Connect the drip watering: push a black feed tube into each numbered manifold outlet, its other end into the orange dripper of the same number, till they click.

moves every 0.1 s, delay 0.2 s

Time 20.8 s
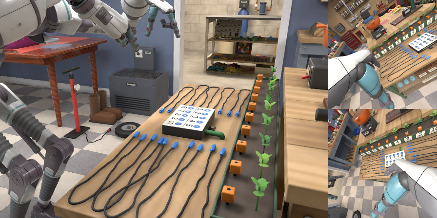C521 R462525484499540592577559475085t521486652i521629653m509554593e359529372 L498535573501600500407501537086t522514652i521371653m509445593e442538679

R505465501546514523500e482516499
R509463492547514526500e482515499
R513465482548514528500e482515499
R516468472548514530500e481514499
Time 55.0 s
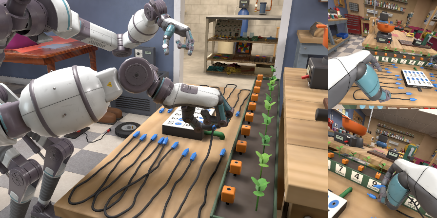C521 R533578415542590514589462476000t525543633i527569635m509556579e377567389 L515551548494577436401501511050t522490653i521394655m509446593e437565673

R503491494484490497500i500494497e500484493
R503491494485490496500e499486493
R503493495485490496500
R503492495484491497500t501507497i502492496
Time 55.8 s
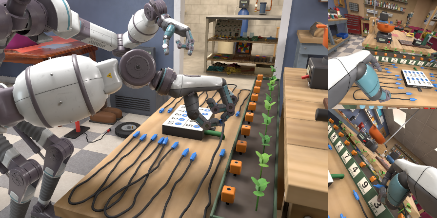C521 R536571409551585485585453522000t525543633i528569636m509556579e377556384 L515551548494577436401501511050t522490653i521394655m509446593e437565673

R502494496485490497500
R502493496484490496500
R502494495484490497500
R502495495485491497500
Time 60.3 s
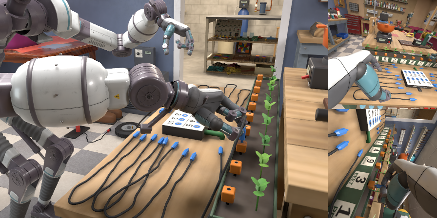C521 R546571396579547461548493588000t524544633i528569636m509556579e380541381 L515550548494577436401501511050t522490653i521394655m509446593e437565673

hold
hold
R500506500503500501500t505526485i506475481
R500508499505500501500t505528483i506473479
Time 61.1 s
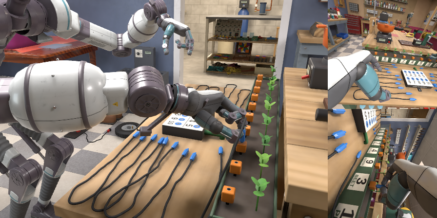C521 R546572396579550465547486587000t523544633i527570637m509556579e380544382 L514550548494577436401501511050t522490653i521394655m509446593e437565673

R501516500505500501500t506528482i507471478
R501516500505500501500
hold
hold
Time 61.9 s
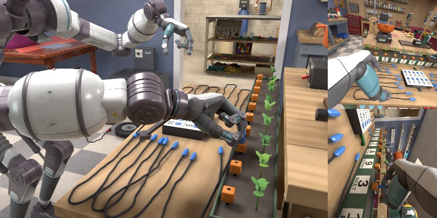C521 R545573396579553470547477585000t520545632i527570637m509556579e379548383 L514550548494577436401501511050t522490653i521394655m509446593e437565673

R499498499i496501500e499498499
R498495499t500498500i499501500e498495498
R496493499t500498500i500501499e497495497
R492493501t500495500i499505499m500500501e493494495
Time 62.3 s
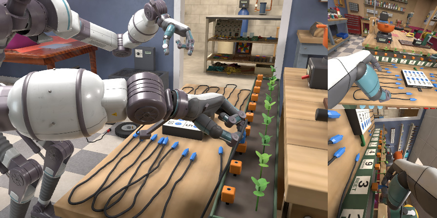C521 R545573396579553470547477585000t520545632i527572638m509556579e379548382 L515550548494577436401501511050t522490653i521394655m509446593e437565673

R488491504t502492501i499509498m500499506e489490492
R483484507t503489503i499511498m500498509
R479479509501500500500t503488502i499510498m500499509
R478481510506503502500t502489501i499509499m500500507
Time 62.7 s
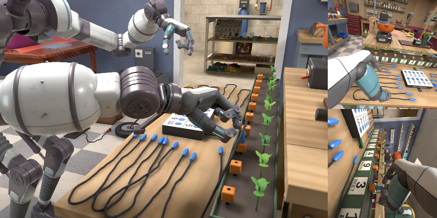C521 R541570397579553470548477585009t521538633i526579636m509555583e376545380 L515551548494577436401501511050t522490653i521394655m509446593e437565673

R480487509511507504500t501489503i499509500m500501505
R484493508514509504500t498490509i498509506
R487498507515510504500t496490514i498506510
R488500506515511505500t498491514i497510516
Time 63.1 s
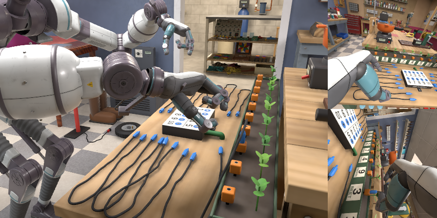C521 R532563401575559470554470578029t524523637i524592635m509554592e368537375 L515550548494577436401501511050t522490653i521394655m509446593e437565673

R489500506515511505500t502490509i499506512
R489500506515510505500t501494504i499506507e494510500
R490501505515510504500t502498501i500503502e494510500
R491500505515511504500
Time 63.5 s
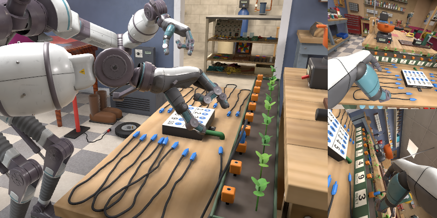C521 R527563403566570473568459561048t522510653i522603653m509555592e364539374 L515550548494577436401501511050t522490653i521394655m509446593e437565673

R490501505514511504500
R491500504514511504500t498500500
R491500504515511504500t498500500
R491501505515511505500
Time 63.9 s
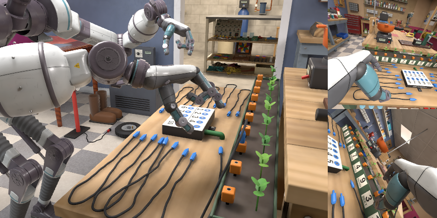C521 R522563406558579479579452539050t523510653i521606654m509555592e361543375 L515551548494577436401501511050t522490653i521394655m509446593e437565673

R491501505514510505500
R492501504514510504500
R492502504514511504500
R491503505514511505500
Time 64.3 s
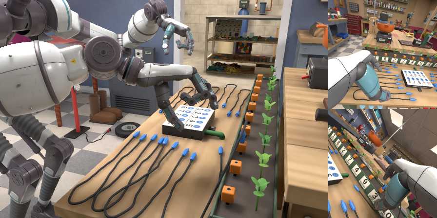C521 R518564408550586489586452515050t521510653i521606654m509555592e360548375 L515550548494577436401501511050t522490653i521394655m509446593e437565673

R492503505514510505500
R492504504515510504500
R492505504515511504500e498503501
R492506504514511505500
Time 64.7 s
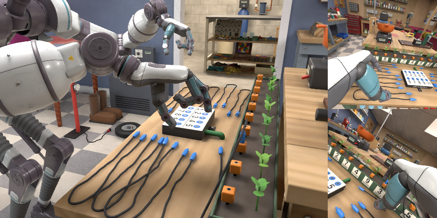C521 R514565410543590501590457491050t521510653i521606654m509555592e360551376 L515550548494577436401501511050t522490653i521394655m509446593e437565673

R493506504514510505500
R493508504514510504500
R494507503514511504500
R494509503514511505500
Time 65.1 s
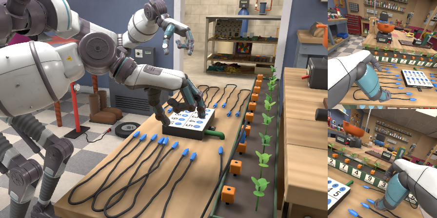C521 R510568413538591514589467468050t521510653i521606654m509555592e359553377 L515551548494577436401501511050t522490653i521394655m509446593e437565673

R494508503514510505500
R494509503515510505500
R494511503515511504500
R495511502514511504500
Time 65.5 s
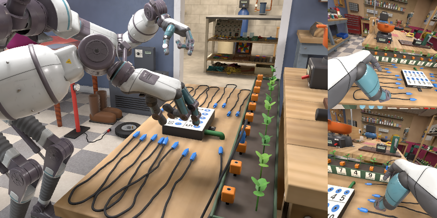C521 R507571415536589528584482449050t521510653i521606654m509555592e358556378 L515551548494577436401501511050t522490653i521394655m509446593e437565673

R495512502514510505500
R495512502514510505500
R495513502514511505500e498505501
R496516503514511505500
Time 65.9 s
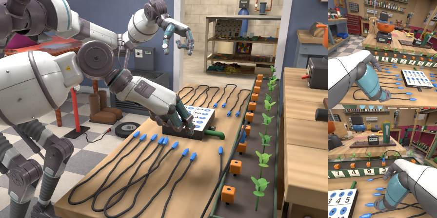C521 R505576416536584541575500434050t521510653i521606654m509555592e358560379 L515551548494577436401501511050t522490653i521394655m509446593e437565673

R496517502513510504500
R497520502510507503500
R498521501506504502500
R499513501
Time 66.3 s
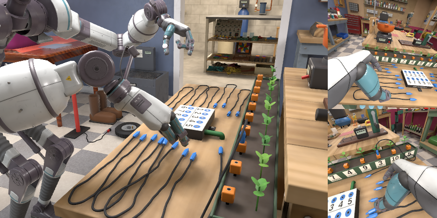C521 R503582418538577552564519425050t521510653i521606654m509555592e356563380 L515551548494577436401501511050t522490653i521394655m509446593e437565673

hold
R500500500
R500500500500500500500
R501501501
R505504506
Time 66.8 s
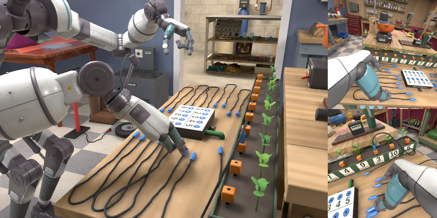C521 R503587418538575554562522425050t521510653i521606654m509555592e355566381 L515550548494577436401501511050t522490653i521394655m509446593e437565673

R509508511501500499500
R508510509
R504510504
R501509501
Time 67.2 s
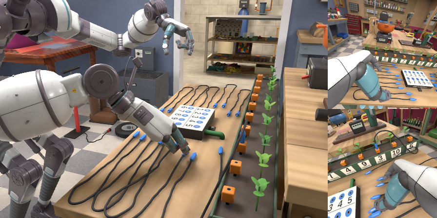C521 R505589421539574554562523425050t521510653i521606654m509555592e357567382 L515551548494577436401501511050t522490653i521394655m509446593e437565673

R501509500500501500500
R503506499500502500500
R507502499500504500500e506500502
R511501498500507500500
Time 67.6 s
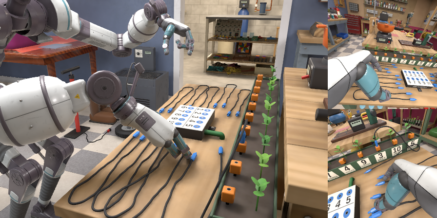C521 R506593421540574554561523424050t521510653i521605654m509555592e358570383 L515550548494577436401501511050t522490653i521394655m509446593e437565673

R514501498500510500500
R515501499500512501500i499502501
R515501499500512501500
R514502499500510500500i499503500
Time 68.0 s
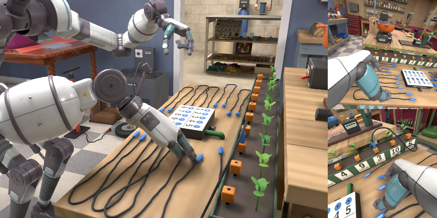C521 R511593420546574549552523418049t521510653i522604654m509555592e362571385 L515550548494577436401501511050t522490653i521394655m509446593e437565673

R511502498500507500500i500504500
R507502499
Ri500504500
hold
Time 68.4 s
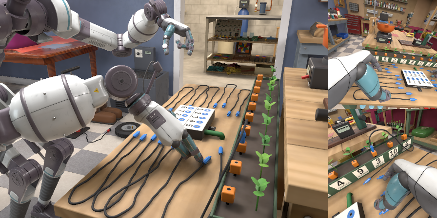C521 R517593419552574543541522412049t521510653i521605655m509555592e368573389 L515550548494577436401501511050t522490653i521394655m509446593e437565673

hold
R503492494t501504497i500499499
R507483487499501500500t501508490i500495493
R509486482495502498500t502511483i501491488e506490497
R510498482491502496500t502509484i502491484
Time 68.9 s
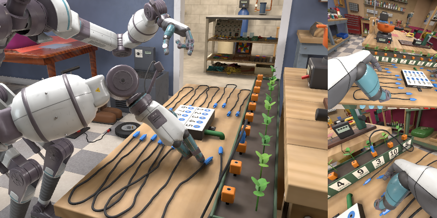C521 R517592419551574543541522412049t521511652i522606655m509555592e369573389 L515551548494577436401501511050t522490653i521394655m509446593e437565673

R508505484488503495500t501508490i502491487
R506508487487504495500t500508496i502491493
R505512490490503496500t500506499i501491498
R505516492494501497500t500502500i500497500
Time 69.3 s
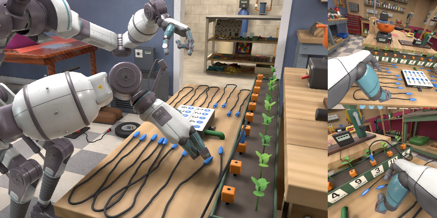C521 R521589411556576532539510408029t524524634i524593637m509555592e371571388 L515551548494577436401501511050t522490653i521394655m509446593e437565673

R503511495t500503500i500497500
Rt501499499i501495499
Rt500499500i500498500
Rt500502500
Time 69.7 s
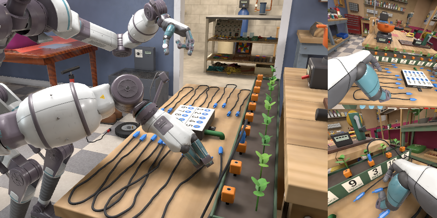C521 R524594407560577523537499407019t524530633i525586635m509555592e371574390 L515551548494577436401501511050t522490653i521394655m509446593e437565673

Rt500503499i500498499m500500499
Rt500501500i500501500m500500501e500510506
Rt500501500i500499500m500500501e501523514
Ri500502501e502529520
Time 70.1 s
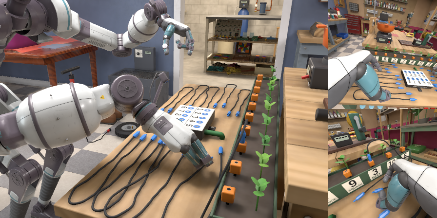C521 R524594407560576523537499407016t524532633i526583635m509555592e370574390 L515550548494577436401501511050t522490653i521394655m509446593e437565673

Ri500501500e503530523
Re503530524
R500502500e504530526
Re505528528
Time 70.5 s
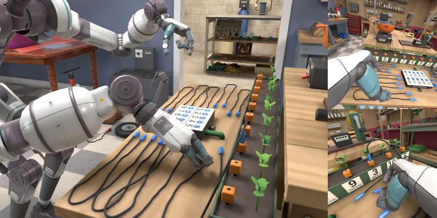C521 R524594407560576524537499407016t524533633i526583635m509555593e371585397 L515550548494577436401501511050t522490653i521394655m509446593e437565673

R500501500e506524526
Re504515516
hold
hold
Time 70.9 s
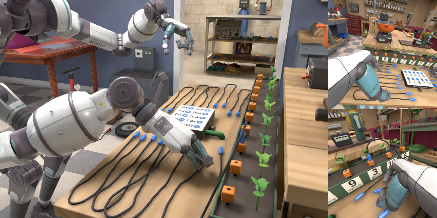C521 R524594407560576524537500407016t524533633i526584635m509555593e373596408 L515550548494577436401501511050t522490653i521394655m509446593e437565673

hold
R504501501500496500500
R507503501500492500500
R509504501500489500500
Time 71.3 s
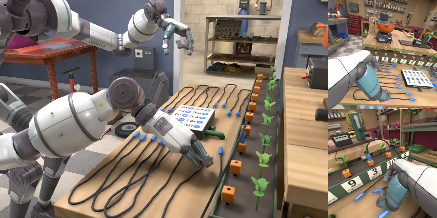C521 R524594407560576523537499407016t524533633i526584635m509555593e373598410 L515550548494577436401501511050t522490653i521394655m509446593e437565673

R508504501500488500500
R506505501500492499500
R504508501500496499500
R502511500500498500500
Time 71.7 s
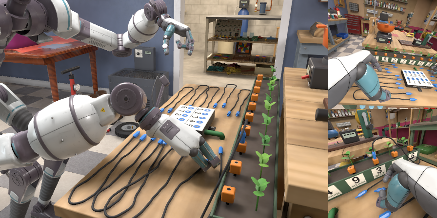C521 R527596408556577531550499413016t524533633i526584635m509555593e374595407 L515551548494577436401501511050t522490653i521394655m509446593e437565673

R500510500
R499506500
R500502500
Rt499499501
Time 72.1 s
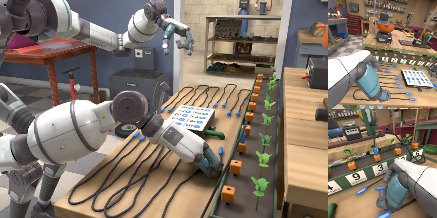C521 R528600408555577534554499416015t524533633i526584635m509555593e373596408 L515551548494577436401501511050t522490653i521394655m509446593e437565673

hold
Rt499501501i500499500
Rt499504500i500495500
hold
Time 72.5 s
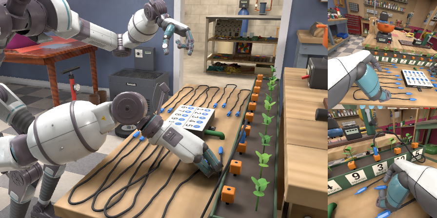C521 R528600408555577534554499416015t525533633i526584635m509555593e373596408 L515550548494577436401501511050t522490653i521394655m509446593e437565673

Rt499504500i500495500
Ri500495500
Ri500495500
Rt499502500i500495500
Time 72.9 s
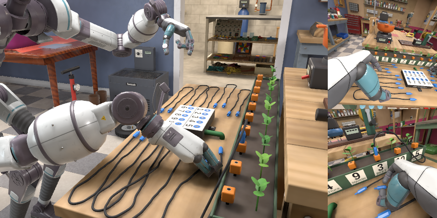C521 R528600408555577534554499416010t525536633i526579635m509555593e373596408 L515550548494577436401501511050t522490653i521394655m509446593e437565673

Rt499503500i500495500
Rt499503500i500495500
Rt499504500i501495500
Rt499501500i500499500
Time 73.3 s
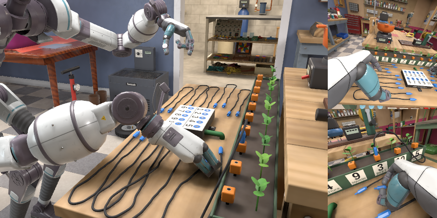C521 R528600408555577534554499416004t525539633i527572635m509555593e373596408 L515550548494577436401501511050t522490653i521394655m509446593e437565673

Rt500504499i501496498m500500499
Rt500509497i501492496m500499496
Rt500512495i502489494
Ri502490495m500500496
